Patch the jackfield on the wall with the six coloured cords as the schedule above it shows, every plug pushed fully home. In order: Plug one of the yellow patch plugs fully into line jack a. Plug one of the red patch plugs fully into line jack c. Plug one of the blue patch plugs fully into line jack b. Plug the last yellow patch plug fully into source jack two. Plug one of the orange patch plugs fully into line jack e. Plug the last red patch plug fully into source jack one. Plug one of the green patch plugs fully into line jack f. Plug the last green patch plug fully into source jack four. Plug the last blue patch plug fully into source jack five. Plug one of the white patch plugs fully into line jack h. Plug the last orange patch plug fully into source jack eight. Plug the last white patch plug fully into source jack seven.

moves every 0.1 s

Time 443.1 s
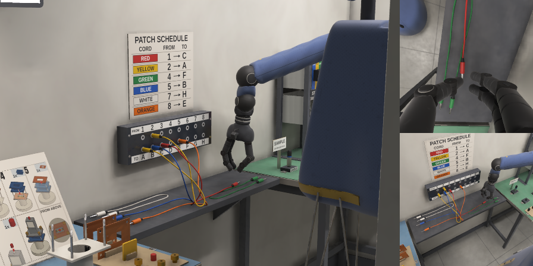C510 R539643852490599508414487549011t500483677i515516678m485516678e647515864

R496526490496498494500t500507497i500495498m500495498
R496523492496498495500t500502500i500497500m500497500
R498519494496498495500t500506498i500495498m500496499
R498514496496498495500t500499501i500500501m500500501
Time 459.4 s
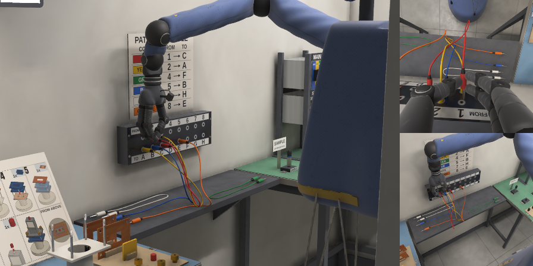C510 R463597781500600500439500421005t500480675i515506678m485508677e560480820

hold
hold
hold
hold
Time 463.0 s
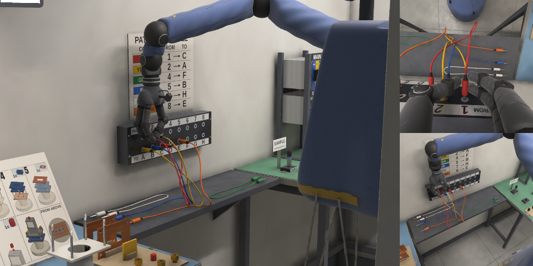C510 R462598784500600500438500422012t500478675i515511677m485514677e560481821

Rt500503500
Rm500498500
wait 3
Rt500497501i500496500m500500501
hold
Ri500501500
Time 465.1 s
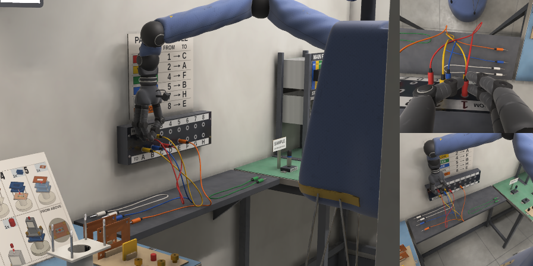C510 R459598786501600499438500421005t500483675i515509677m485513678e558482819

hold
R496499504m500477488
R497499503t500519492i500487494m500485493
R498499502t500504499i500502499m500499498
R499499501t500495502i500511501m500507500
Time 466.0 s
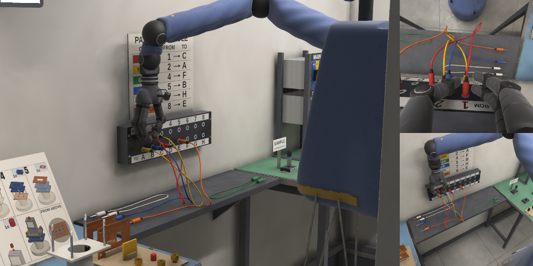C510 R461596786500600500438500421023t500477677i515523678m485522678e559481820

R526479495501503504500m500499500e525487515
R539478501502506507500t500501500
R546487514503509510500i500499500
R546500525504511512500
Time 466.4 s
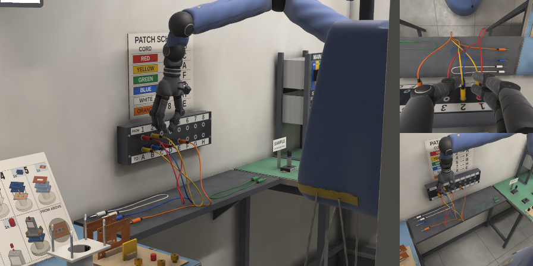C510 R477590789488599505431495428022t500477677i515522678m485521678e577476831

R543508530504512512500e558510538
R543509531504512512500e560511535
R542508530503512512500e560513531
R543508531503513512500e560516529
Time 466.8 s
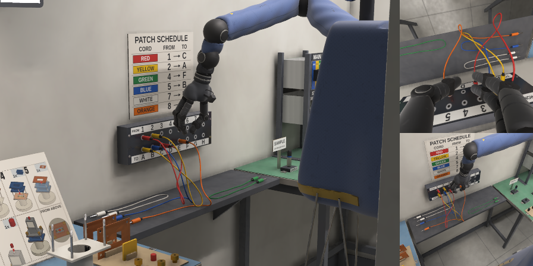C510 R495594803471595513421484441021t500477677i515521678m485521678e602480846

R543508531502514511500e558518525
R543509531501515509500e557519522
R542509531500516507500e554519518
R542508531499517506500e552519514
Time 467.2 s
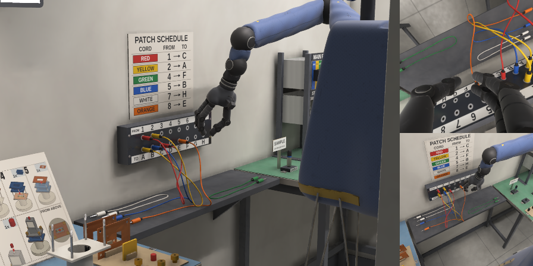C510 R513599818463590522412473460021t500477677i515521678m485521678e626487855

R542508531498517504500e550518511
R542509531498517503500e548518509
R541511531497518502500e546519507
R541513531497518501500e546520506
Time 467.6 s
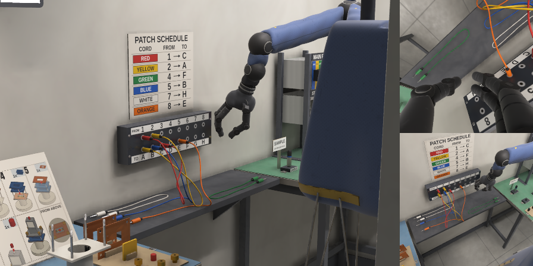C510 R531603832465590527407468485021t500477677i515521678m485521678e647494859

R540515531497518501500e543521504
R539516530496518501500e544523503
R538518529495517500500e541522501
R538521530495517499500e539522500
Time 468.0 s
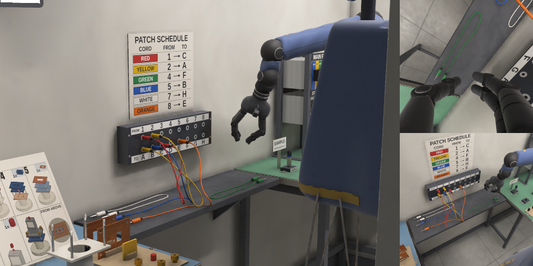C510 R548611845471591529407466512021t500477677i515521678m485521678e665502860

R537523529494517498500e536522499
R537525528492517498500e535522497
R535526527491516498500
R533527526491515498500
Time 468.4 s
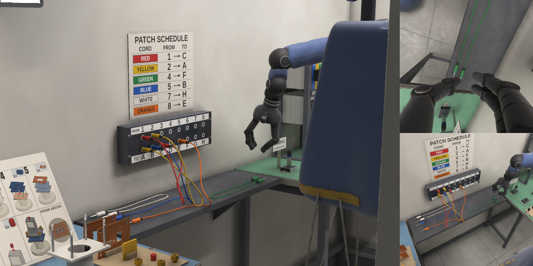C510 R564623858480595523412472538021t500477677i515521678m485521678e680511859

R528528523491515499500
R520528518490514500500
R510521511492511500500e509518500
R503514505494508500500e503515501
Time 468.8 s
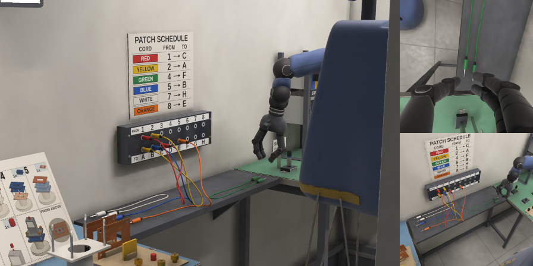C510 R571634865484598514421479557021t500477677i515521678m485521678e688520858

R500506500497504501500
hold
hold
hold
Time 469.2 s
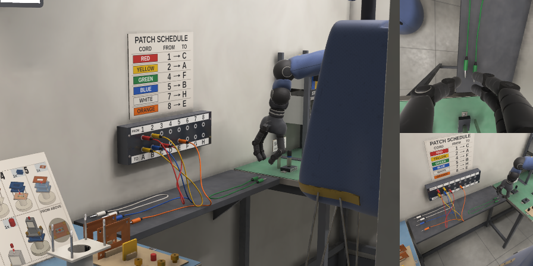C510 R571636865483598512422479559021t500477677i515521678m485521678e688521858

hold
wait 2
R495509497498501497500t500503500i500497500m500497500
R490521496496501494500t500505498i500496499m500496499
R487529496495501492500t500502500i500497500m500497500
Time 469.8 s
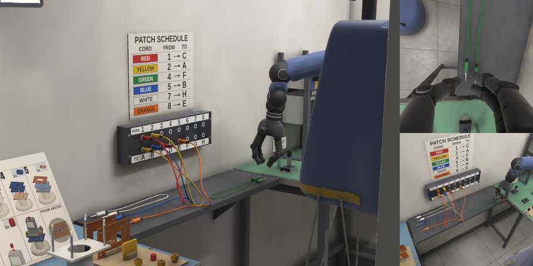C510 R569640864487599509422484560017t500480676i515519678m485519678e681521860

R488530497495501492500t500506498i500496499m500496499e457501509
R491526497495501493500t500499500i500501500m500501500
R494521497495501494500t500499501i500501501m500500501
R497514498497501496500i500501501m500501501
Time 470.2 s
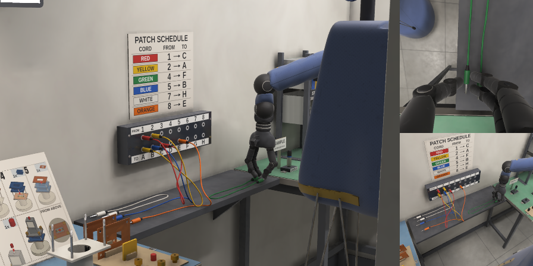C510 R565652864498600502422498562014t500481676i515518678m485518678e665522863

R498510498
R499506498500500500500
R500504498
R500502499
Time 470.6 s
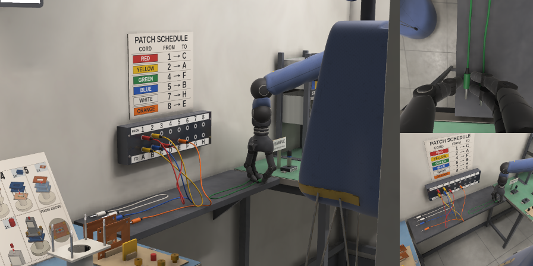C510 R565656863500600500422500563015t500481677i515518678m485518678e662523864

hold
hold
hold
hold
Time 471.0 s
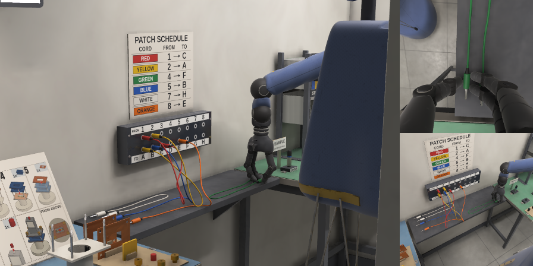C510 R565656863500600500422500562015t500480677i515518678m485518678e662523864

hold
hold
hold
Rt500505500i500495500m500495500
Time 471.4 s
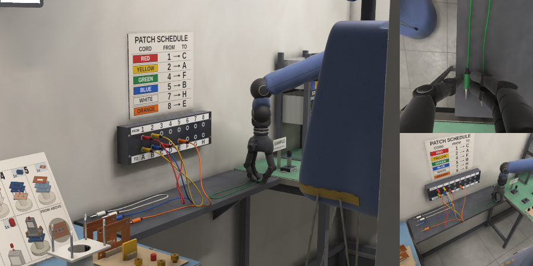C510 R565656863500600500422500562015t500480677i515518678m485518678e661523864

hold
Rt500506500i500494500m500494500
Rt500506500i500494500m500494500
Rt500504498i500497499m500497499
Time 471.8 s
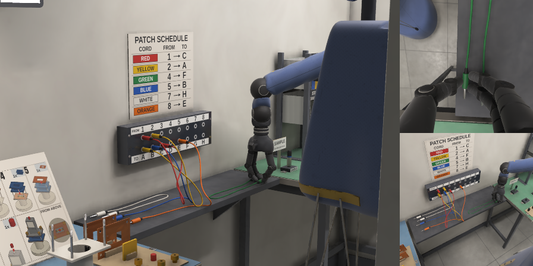C510 R565656863501600500422501562009t500482678i515513679m485513679e661523864

Rt500516493i500489495m500489495
Rt500528485i500481490m500481490
Rt500533482i500477488m500477488
hold
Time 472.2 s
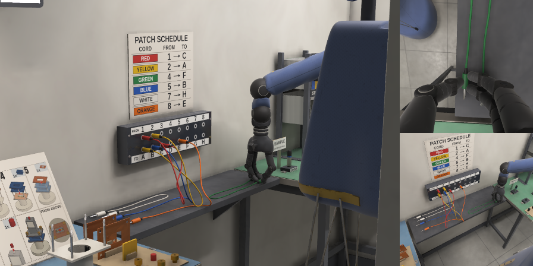C510 R565656863501600500422501562005t500484676i515511678m485511677e661524864

hold
R500496499t500531484
R500489499
R500478498504497502500e508490498
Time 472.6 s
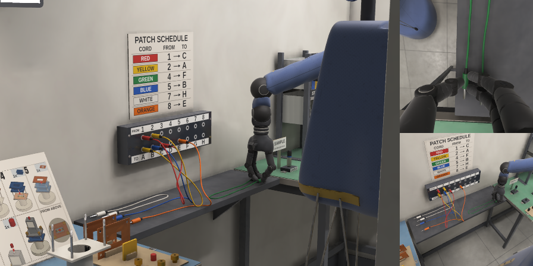C510 R565655863500600500422500562005t500484676i515511678m485511678e662523864

R500468497507493504500
R499464495510489505500
R497466494511487506500
R491468491512487506500
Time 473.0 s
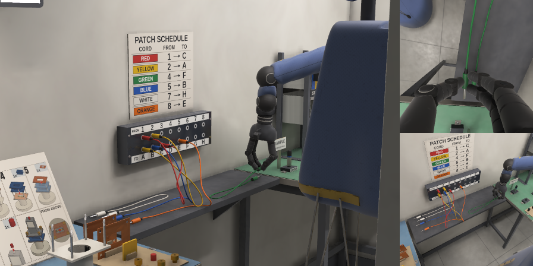C510 R564641862492599513414486549005t500484676i515511678m485511678e671518862

R487472488512487505500
R482476485512486504500e497490499
R479478483512485504500
R477480482511484503500
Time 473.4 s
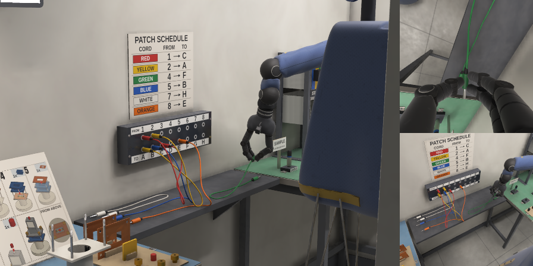C510 R556631857481594527408473527005t500484676i515511678m485511678e670514862

R477482482510484502500
R477483482509483501500
R477483482508482499500
R476482482506482497500e482489501
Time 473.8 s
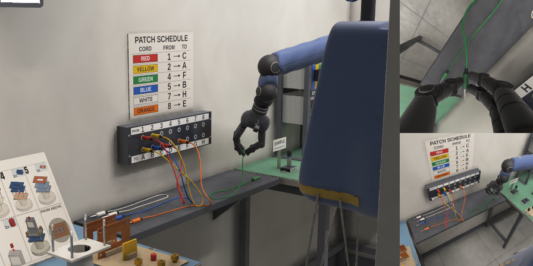C510 R546623851472590534404471499005t500484676i515511678m485511678e663511862

R475482482505482496500e479486500
R475482482504482496500e480487499
R477482482504482495500
R476481483503482494500
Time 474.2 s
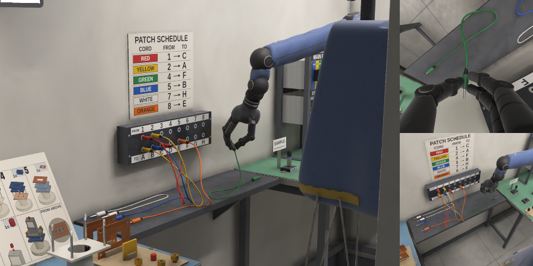C510 R535616843469590532407478472005t500484676i515511678m485511678e652504862

R476482483501482493500
R475482483499483492500
R475481483498484490500e469481494
R475481483496485489500e466480492
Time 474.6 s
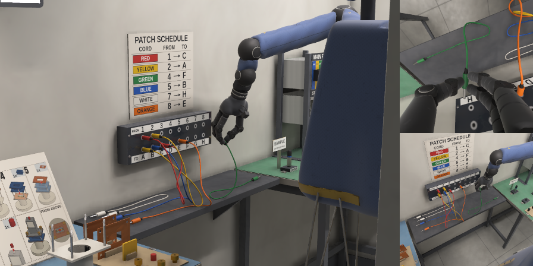C510 R525609837473593524415489449005t500484676i515511678m485511678e640497860

R474481483495485489500e466483492
R474482484494486489500
R473484486493487488500
R471493490493487488500
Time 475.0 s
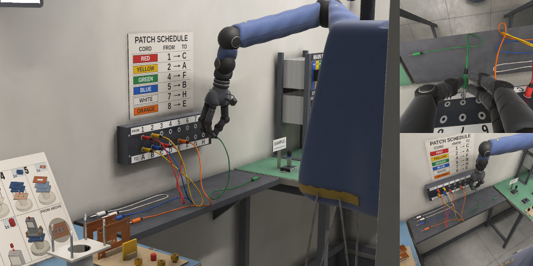C510 R514602830486598511426497432005t500484676i515511678m485511678e623489855

R469501495493487488500
R474509501494490490500
R481513505495493493500e467506492
R489512506
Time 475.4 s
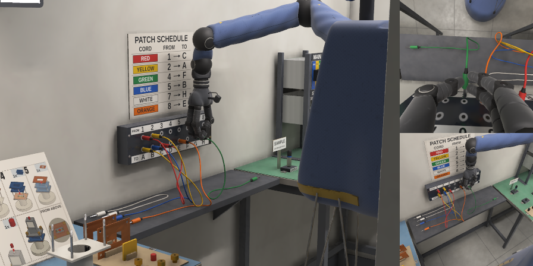C510 R503606830500600501437500422005t500484676i515511678m485511678e605490851

R495506504
R499502501
hold
R500499498
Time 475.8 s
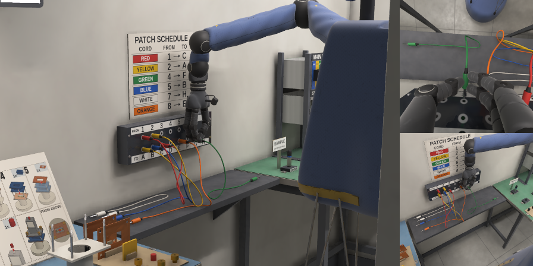C510 R502608832500600500438500422005t500484676i515511678m485511678e603491851

hold
hold
R500499498500499500500
hold
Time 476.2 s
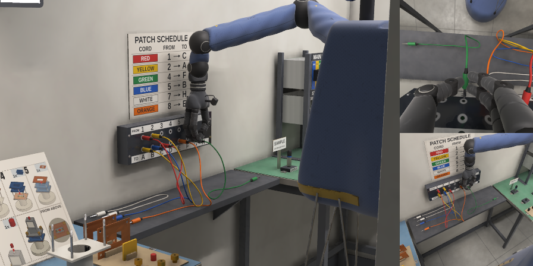C510 R502608832500600500438500421005t500484676i515511678m485511678e603491851

hold
R501498499
hold
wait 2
R500498499
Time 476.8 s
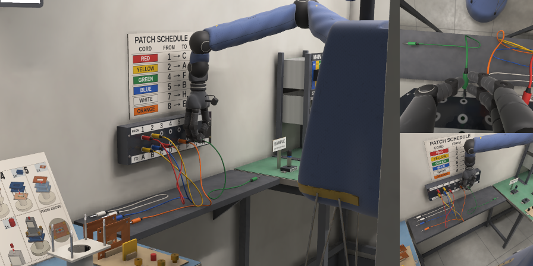C510 R502608832500600500439500421005t500484676i515511678m485511678e604491851

R499497500500501500500
R499497501
R498498502
R497499502
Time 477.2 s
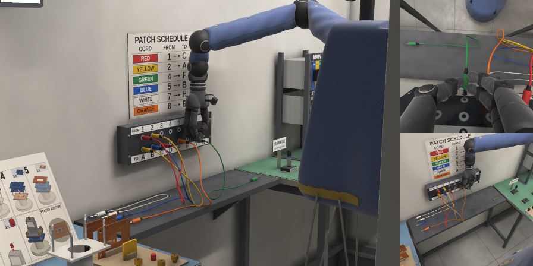C510 R501608833500600500438500422005t500484676i515511678m485511678e603491851

R496499501
R496499501
R496498502t500529485i500477488m500476488
R496498502
